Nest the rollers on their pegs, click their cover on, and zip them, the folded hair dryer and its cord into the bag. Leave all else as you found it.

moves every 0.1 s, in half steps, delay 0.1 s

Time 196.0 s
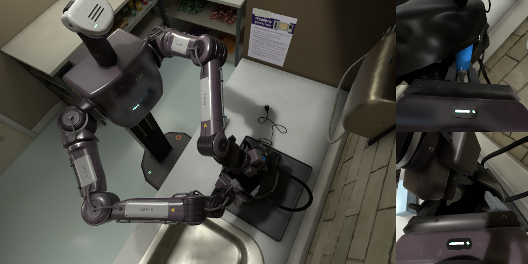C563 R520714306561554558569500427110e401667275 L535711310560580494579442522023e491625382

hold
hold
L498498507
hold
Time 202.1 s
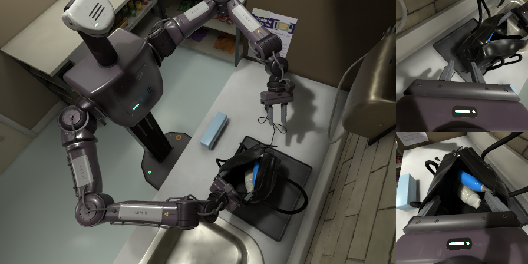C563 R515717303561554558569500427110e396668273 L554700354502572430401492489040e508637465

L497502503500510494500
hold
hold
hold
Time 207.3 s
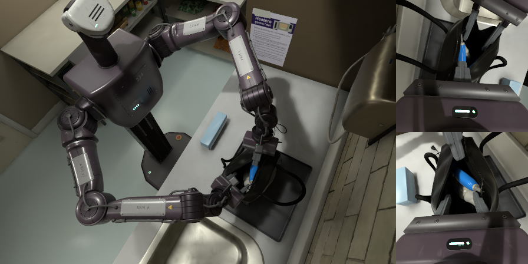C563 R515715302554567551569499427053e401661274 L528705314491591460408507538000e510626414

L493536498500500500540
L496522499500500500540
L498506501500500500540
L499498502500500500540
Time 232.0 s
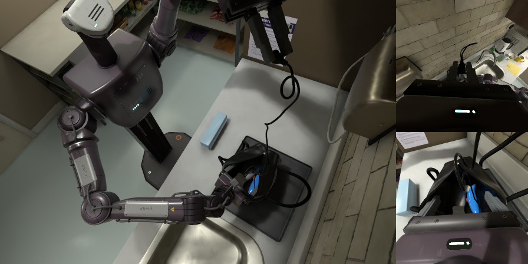C563 R520713306561555558569500427110e401667275 L523570316530556423407500464020e472585417

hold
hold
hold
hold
L481504520504500501500
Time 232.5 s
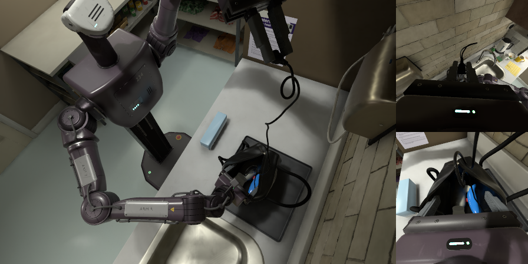C563 R520713306561555558569500427110e401667275 L523570316530556423407500464020e472585417

L465510537509500503500
L459518546512500505500
L463530542514500504500
L474546531516500506500
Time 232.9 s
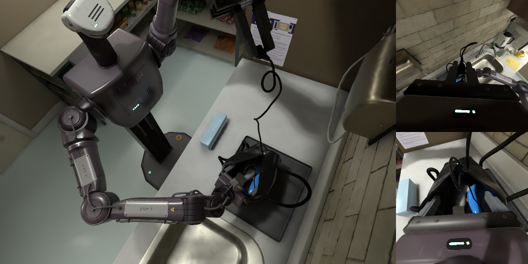C563 R520713306561555558569500427110e401667275 L517573323529562427407500464020e470584423

L484558517519500509500
L493564506517500509500
L496566501514500506500
L497564503514500504500
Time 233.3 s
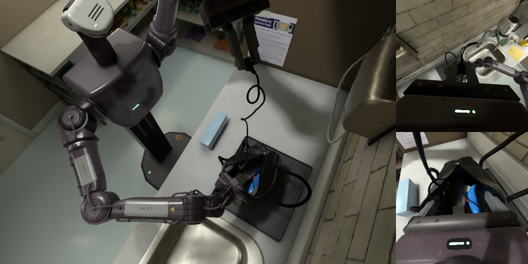C563 R520714306561555558569500427110e401667275 L514588325525573436407500464020e473584426

L495562506514500504500
L497562503514500506500e508504493
L498562501514500506500e508504491
L498562501512500505500e516508491
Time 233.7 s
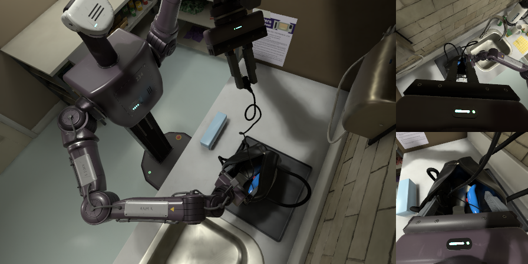C563 R520713306561555558569500427110e401667275 L514600325522580444407500464020e475585426

L500564500512502505500e523512493
L500562500511502503500e522512491
L500562500509502503500e522514489
L500562500510502505500
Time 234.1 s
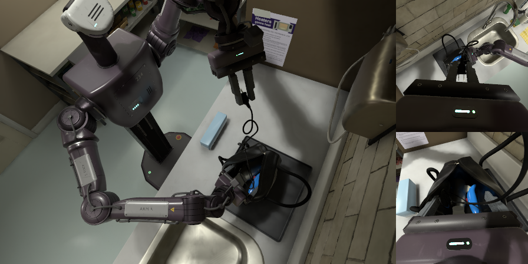C563 R520714306561555558569500427110e401667275 L514616324519585451406500465020e480587426

L500562500510502505500
L500558500509504503500
L498552501509504503500
L499530502
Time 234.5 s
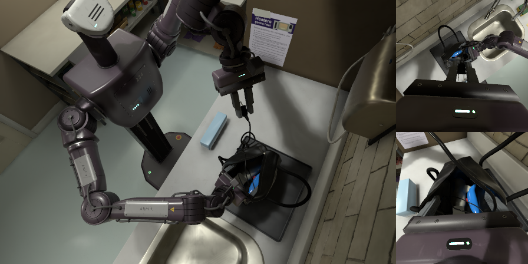C563 R520713306561555558569500427110e401667275 L514627324515589457406500467020e483590425

hold
hold
L497498503
hold
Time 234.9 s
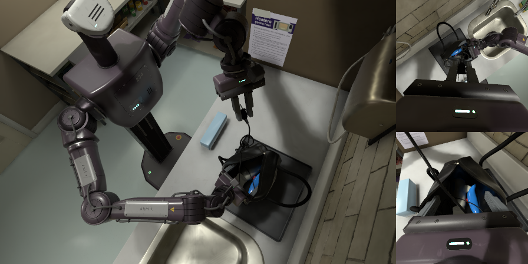C563 R520713306561555558569500427110e401667275 L514630324514590458406500467020e484591424

hold
L501500502
L501498502
hold
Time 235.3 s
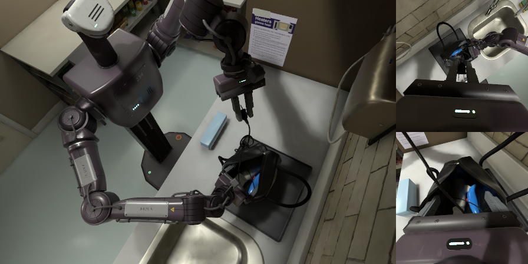C563 R520713306561555558569500427110e401667275 L515630324514590458406500467020e484591424

hold
hold
hold
L519498509502500499500
L542498515504502501500
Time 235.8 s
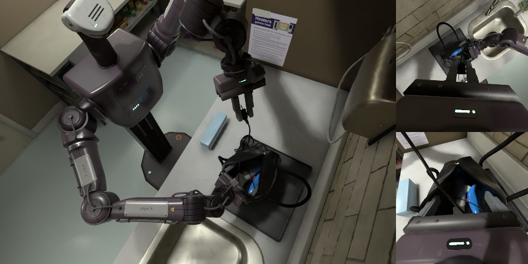C563 R520713306561555558569500427110e401667275 L516630324515590459406500467020e484591423

L549500519502504501500
L549502519502504501500
L543514518504504501500
L533528513506504500500
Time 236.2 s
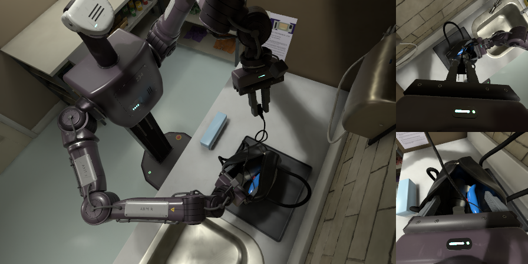C563 R520713306561555558569500427110e401667275 L526630327512591461405499470020e484591421

L519542509506504500500
L507550504507506502500
L501552504507506502500
L501554504507504502500
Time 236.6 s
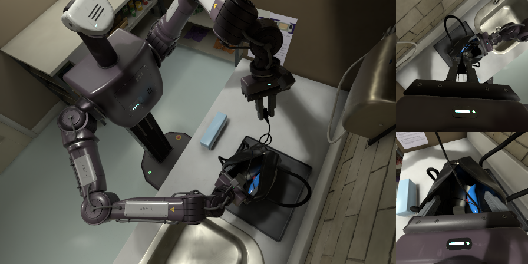C563 R520713306561555558569500427110e401667275 L530640328510593465404500474020e487594420

L499552504507504502500
L499546504507504502500
L499526504
L499508502502502499500
